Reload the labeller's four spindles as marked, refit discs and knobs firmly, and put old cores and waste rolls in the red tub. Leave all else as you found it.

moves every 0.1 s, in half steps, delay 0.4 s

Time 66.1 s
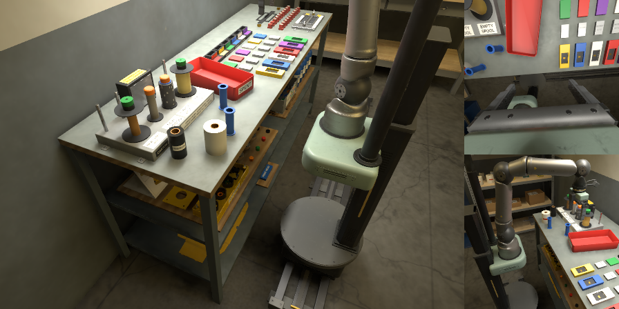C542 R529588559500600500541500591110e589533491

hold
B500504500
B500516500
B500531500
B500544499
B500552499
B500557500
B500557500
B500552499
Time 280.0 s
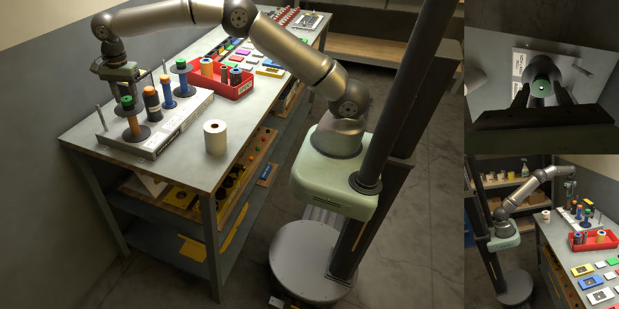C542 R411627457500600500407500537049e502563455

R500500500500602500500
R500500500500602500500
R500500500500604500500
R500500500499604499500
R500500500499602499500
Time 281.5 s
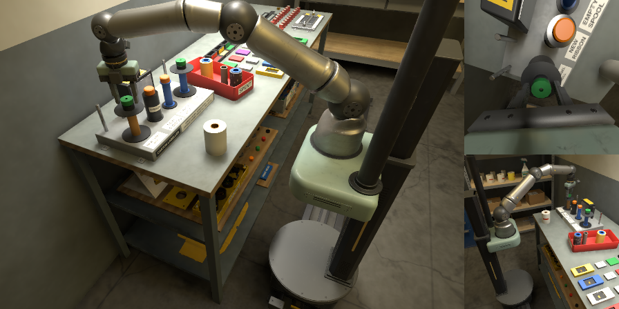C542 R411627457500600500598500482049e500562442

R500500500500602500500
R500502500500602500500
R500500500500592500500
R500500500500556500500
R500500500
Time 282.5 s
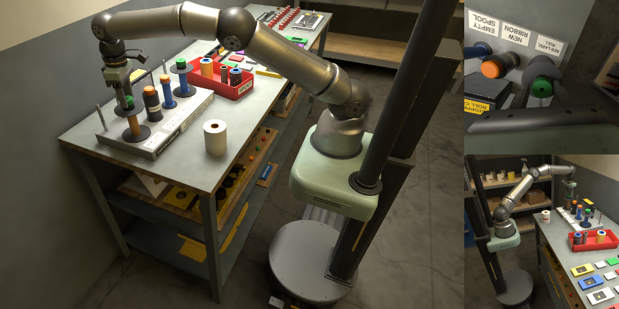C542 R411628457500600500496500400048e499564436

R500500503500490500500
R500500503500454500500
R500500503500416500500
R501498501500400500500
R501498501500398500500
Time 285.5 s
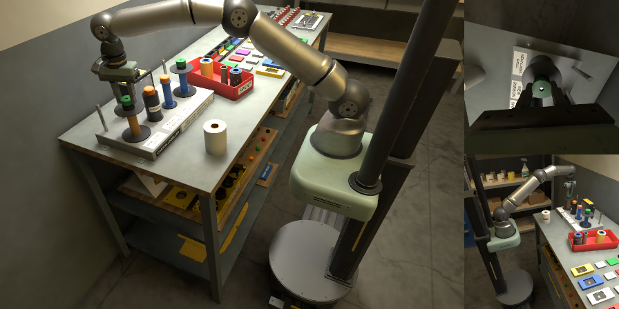C542 R411627457500600500400500493036e502563456

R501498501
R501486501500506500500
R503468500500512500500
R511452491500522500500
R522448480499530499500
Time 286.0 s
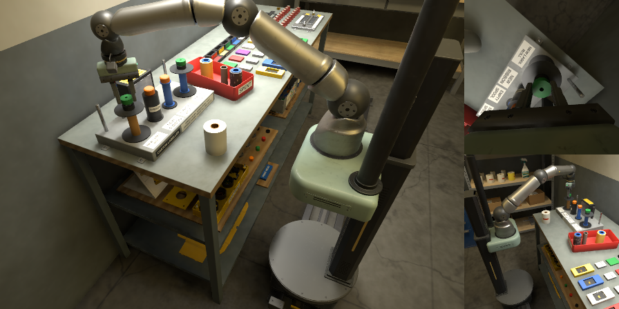C542 R411626457500600500405500469036e502563458

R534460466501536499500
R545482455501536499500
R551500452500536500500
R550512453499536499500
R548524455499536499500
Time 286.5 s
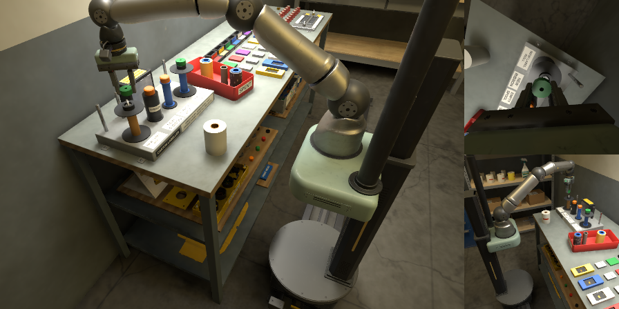C542 R416616453500600500400500491037e506556455

R545532455500534500500
R544538459500534500500
R540544463500536500500
R536548465500536500500
R533552468500534500500
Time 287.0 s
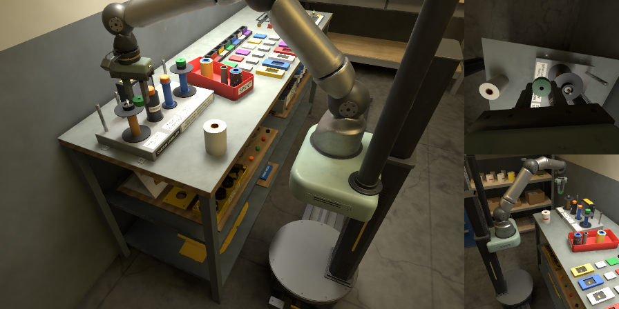C542 R431621439500600500404500528036e518543450

R529558472500534500500
R526560475499536499500
R522562480499536499500
R519566482500534500500
R515568487500534500500
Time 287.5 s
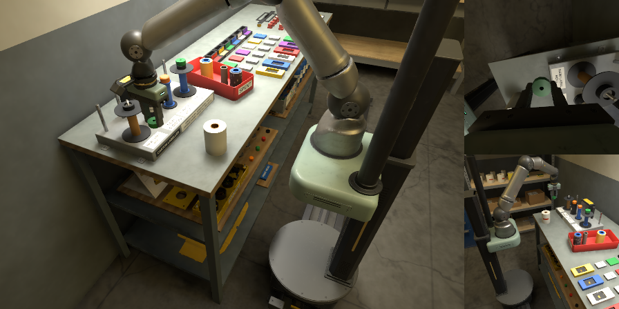C542 R439634431500600500417500556036e521540444

R512568487500536500500
R508568491500536500500
R507568496500534500500
R503564497500534500500
R501558499500534500500
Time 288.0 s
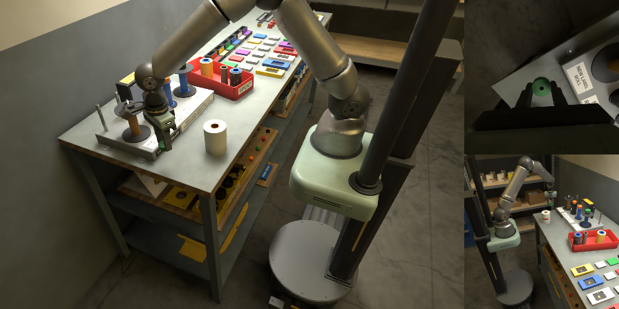C542 R444652426500600500441500581036e517543440

R501544499500522500500
R500526500500510500500
hold
R500508500
R500508500500500500500
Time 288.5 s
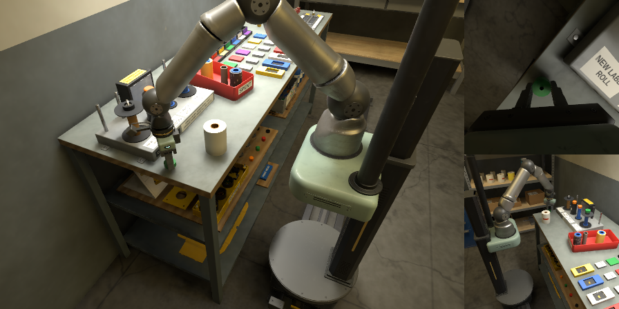C542 R445669425500600500467500594036e511549437

hold
R500500500
hold
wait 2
R500500500500500500518
hold
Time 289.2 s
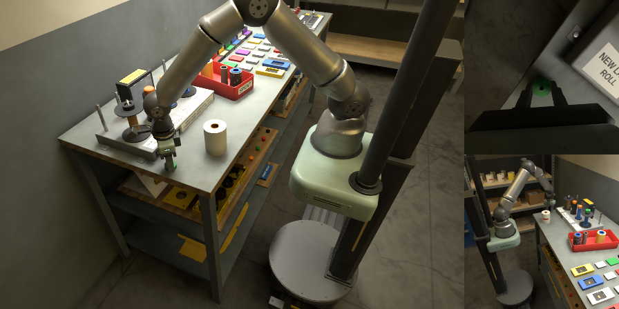C542 R445669425500600500469500595036e510549437

hold
hold
hold
R500490500
R500476500
